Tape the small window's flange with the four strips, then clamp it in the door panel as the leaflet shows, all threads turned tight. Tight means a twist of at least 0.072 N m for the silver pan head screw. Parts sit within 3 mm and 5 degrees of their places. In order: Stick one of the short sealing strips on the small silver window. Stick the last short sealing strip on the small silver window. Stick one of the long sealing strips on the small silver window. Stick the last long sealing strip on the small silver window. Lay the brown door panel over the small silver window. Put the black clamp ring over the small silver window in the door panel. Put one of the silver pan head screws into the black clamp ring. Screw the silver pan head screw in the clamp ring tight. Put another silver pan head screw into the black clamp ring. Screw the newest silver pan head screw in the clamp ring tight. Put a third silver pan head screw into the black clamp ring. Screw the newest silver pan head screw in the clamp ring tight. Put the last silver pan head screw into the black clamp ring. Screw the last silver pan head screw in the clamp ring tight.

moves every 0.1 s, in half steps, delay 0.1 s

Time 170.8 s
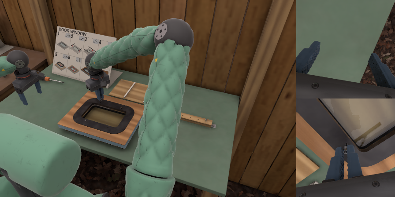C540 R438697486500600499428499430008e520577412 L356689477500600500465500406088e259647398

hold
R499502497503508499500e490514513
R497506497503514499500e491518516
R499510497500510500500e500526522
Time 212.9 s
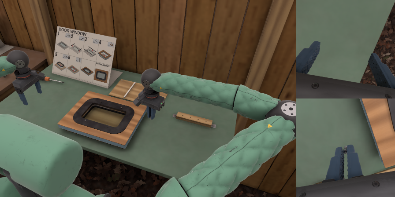C540 R500695449501600501411500546008e606626378 L356689477500600500465500406088e259648398

R392498480499402502500e439494583
R394500479500404500500e432498585
R396498480500406500500e431504582
R396496480499406502500e427506581
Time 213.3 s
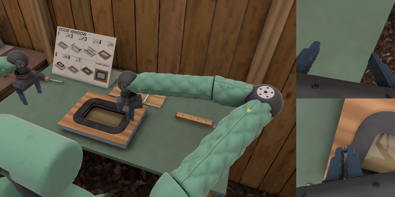C540 R476695445501600501404501474008e593624395 L356689477500600500465500406088e259648398

R404498481499412502500e427508574
R421498483500426500500e436508563
R437502486500442500500e447512552
R462506491499466502500
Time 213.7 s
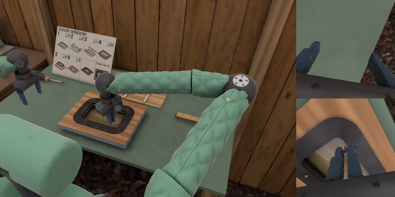C540 R456695442501600500437501422008e578624410 L356689477500600500465500406088e259648398

R483510495499484502500
R497506497502494501500
hold
hold
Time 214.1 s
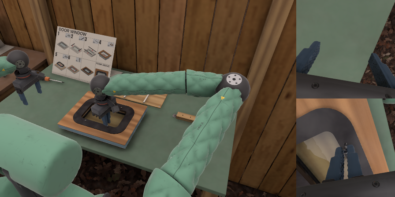C540 R452697441500600500447500415008e574625414 L356689477500600500465500406088e259648398

R501498498
hold
hold
R503498497
R505498498
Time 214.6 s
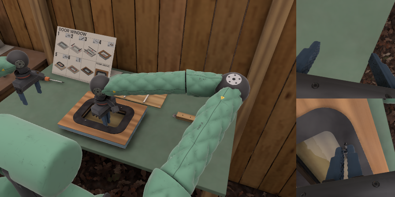C540 R452697441500600501447501415008e574625415 L356689477500600500465500406088e259648398

hold
hold
hold
Re491488501
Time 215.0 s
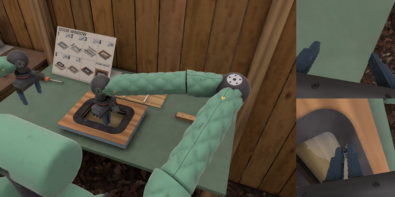C540 R453697441500600501447501415008e575625414 L356689477500600500465500406088e259648398

Re486458492
Re480436486
Re476430484
Re473432483
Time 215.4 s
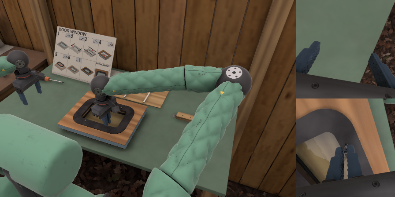C540 R453697441500600501447501415008e573616412 L356689477500600500465500406088e259648398

Re470434484
Re466434482
Re464436483
Re460438482
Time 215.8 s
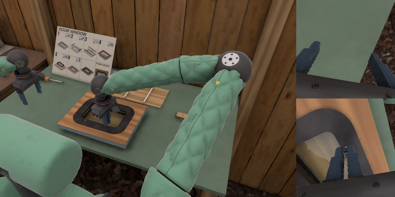C540 R453697441500600500447501415008e567600406 L356689477500600500465500406088e259648398

Re456438480
Re455442482
Re451442483
Re449444482
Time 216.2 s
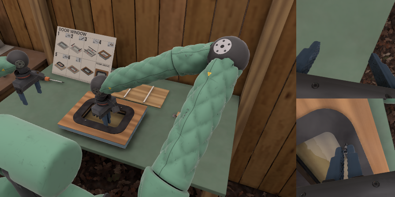C540 R453697441500600500447500415008e558585400 L356689477500600500465500406088e259648398

Re447448481
Re445450482
R503496499e443452481
Re449462486
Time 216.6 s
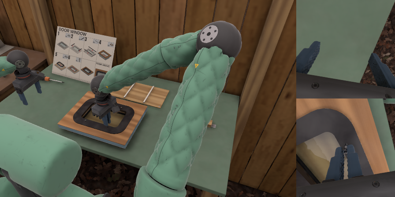C540 R453697441500600500447500415008e547572394 L356689477500600500465500406088e259648398

hold
hold
hold
hold
